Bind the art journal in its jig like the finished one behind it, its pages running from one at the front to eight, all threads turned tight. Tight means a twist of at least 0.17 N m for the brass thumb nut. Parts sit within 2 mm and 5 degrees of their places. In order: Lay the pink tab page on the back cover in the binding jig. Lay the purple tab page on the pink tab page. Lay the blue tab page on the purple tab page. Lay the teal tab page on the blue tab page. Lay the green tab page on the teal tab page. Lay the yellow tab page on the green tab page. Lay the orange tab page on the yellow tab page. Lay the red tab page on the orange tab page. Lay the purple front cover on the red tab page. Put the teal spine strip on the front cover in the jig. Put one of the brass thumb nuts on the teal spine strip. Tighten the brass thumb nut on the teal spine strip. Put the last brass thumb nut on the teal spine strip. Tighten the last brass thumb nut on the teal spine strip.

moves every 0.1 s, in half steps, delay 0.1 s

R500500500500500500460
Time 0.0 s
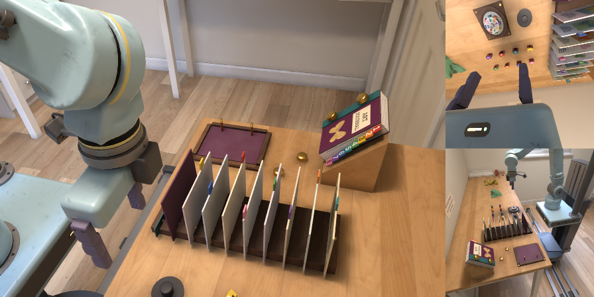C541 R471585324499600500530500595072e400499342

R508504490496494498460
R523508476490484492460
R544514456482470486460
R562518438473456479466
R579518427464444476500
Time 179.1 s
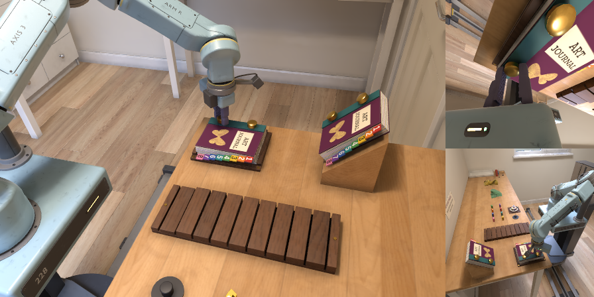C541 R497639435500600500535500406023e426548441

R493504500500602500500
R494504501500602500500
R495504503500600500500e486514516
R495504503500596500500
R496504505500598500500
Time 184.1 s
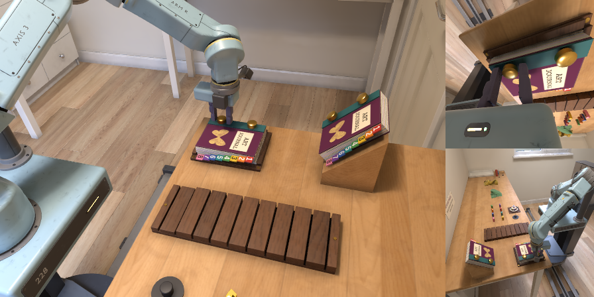C541 R500639437500600500598500478031e432543433

R497500514499390498500
R494500513501392497500
R493500511500392500500
R492500510500392500500
R490498506500406500500
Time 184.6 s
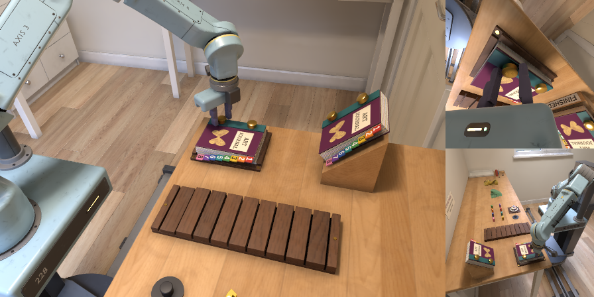C541 R499639440500600500568500574031e434539428

R490498499499428498469
R493500497499458498500
hold
R500500500
hold
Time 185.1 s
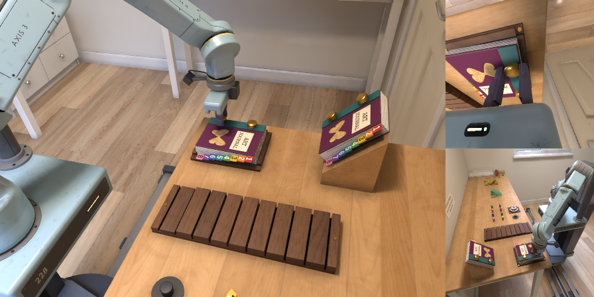C541 R497639440500600500528500596024e435537426

hold
hold
R503500501501520502500
R506500499501548502500
R507500496500576500500
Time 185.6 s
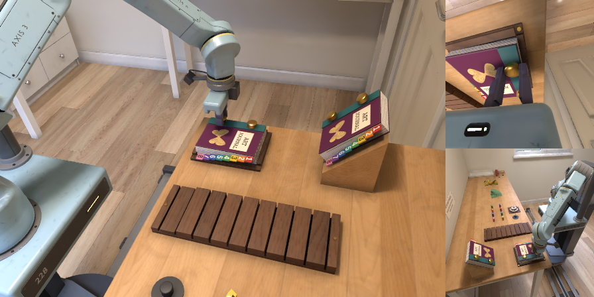C541 R497639440500600500539500592023e435538426

R508500495500596500500
R507502493500604500500e488518526
R506502491500608500500e488520526
R504502491501606502500e489516521
R502502492501608502500
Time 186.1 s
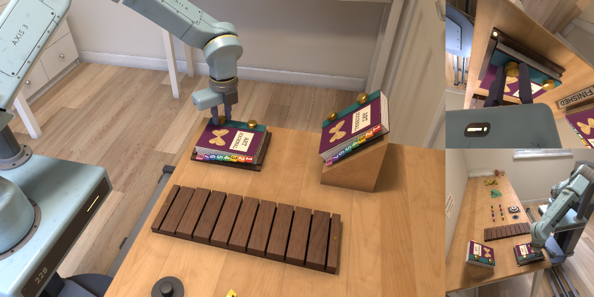C541 R499639438500600500597500524023e432542432

R501502490501608502500
R499502491500608500500
R497502492500608500500
R496502493500606500500e484520524
R494502494500604500500e483520525
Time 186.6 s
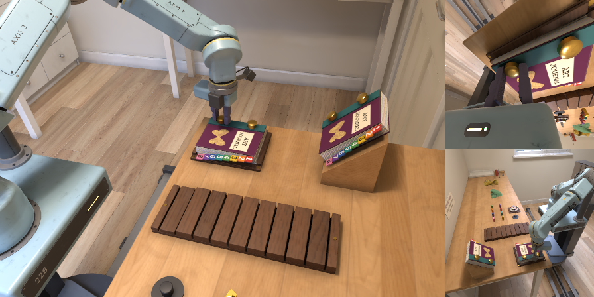C541 R498639436500600500571500430023e428545437

R493502497500604500500e486514518
R493502497500604500500
R493502500500602500500
R494502501500600500500
R494502501500598500500
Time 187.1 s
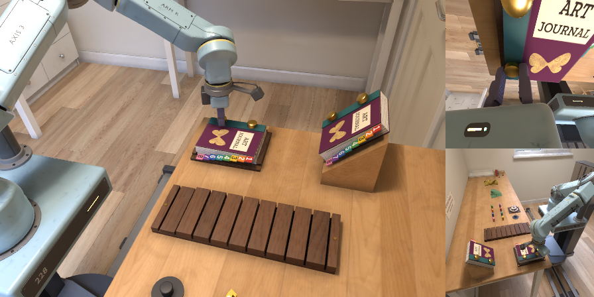C541 R495639435500600500483500402023e424548441

R495502503500600500500e488514515
R496502505500600500500
R497502507500596500500
R497502507500594500500
R500502507500598500500
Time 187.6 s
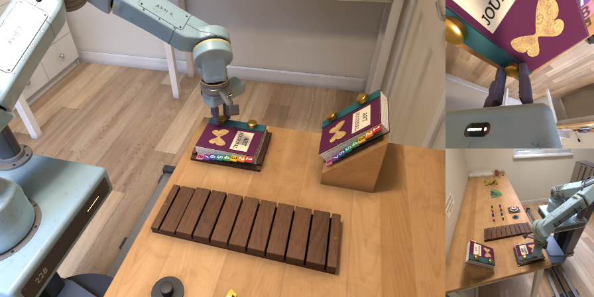C541 R494639437500600500411500454023e421550444

R500502507501596502500e496516512
R503502508501596502500
R505502511498596501500
R506502510498592501500
R507502507500580500500
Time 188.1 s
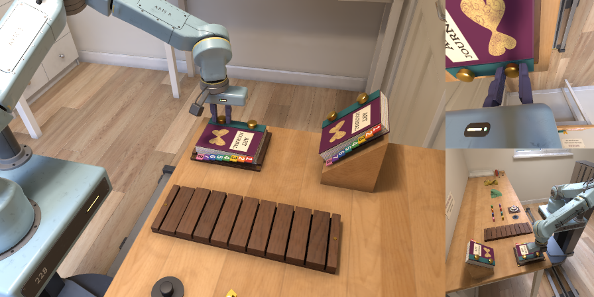C541 R493639439500600500408500540024e420553446

R505502504500562500500
R503502501500534500500
hold
R502502499
hold
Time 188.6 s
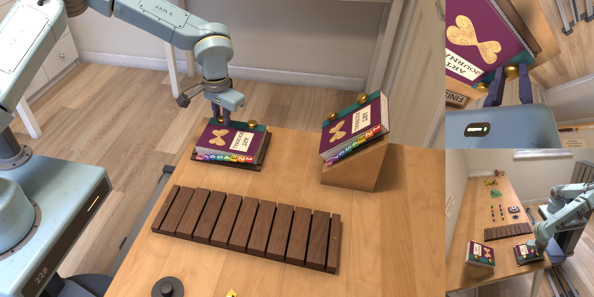C541 R494639440500600500429500570024e420554447

R502502499500502500510
R502502499500502500507
hold
hold
R502498499
R498488501
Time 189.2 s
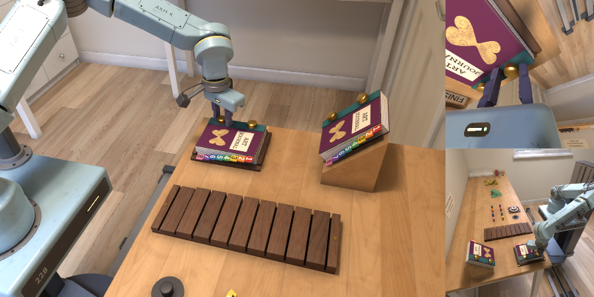C541 R494639440500600500430500571031e420554447

R497472502
R497448502
R493428497e480462487
R481416484e468450482
R465416474e457442477
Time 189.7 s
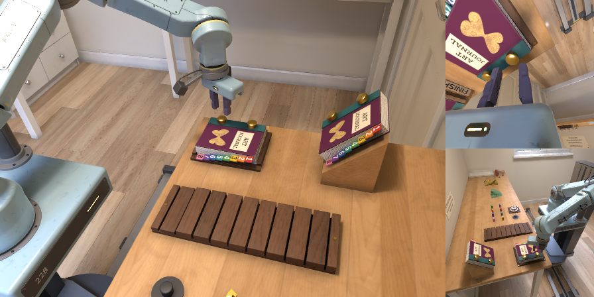C541 R493626440500600500430500571031e415544443

R457426465
R457444465
R467462473
R479476485
R491490494
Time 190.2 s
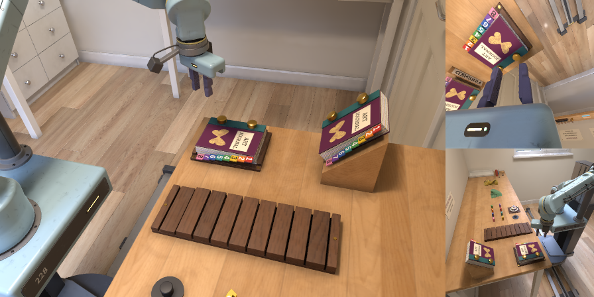C541 R483610432500600500430500571031e405533438

hold
hold
hold
hold
hold
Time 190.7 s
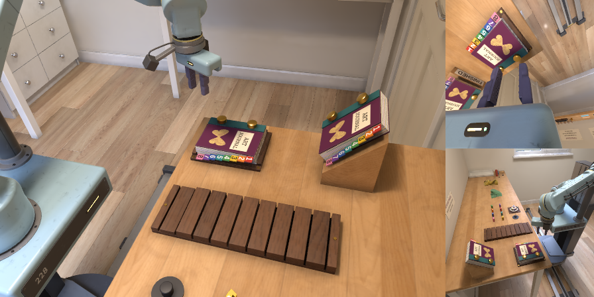C541 R482609431500600500429500571031e405532438

hold
hold
hold
hold
hold
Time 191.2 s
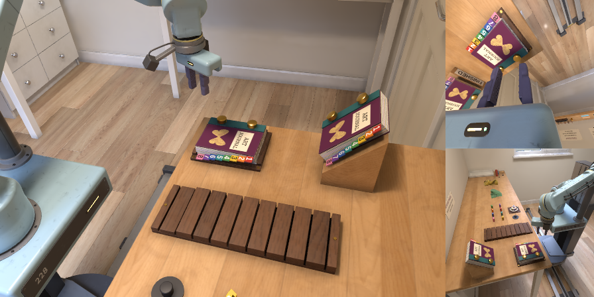C541 R482609431500600500429500571031e405532438

done
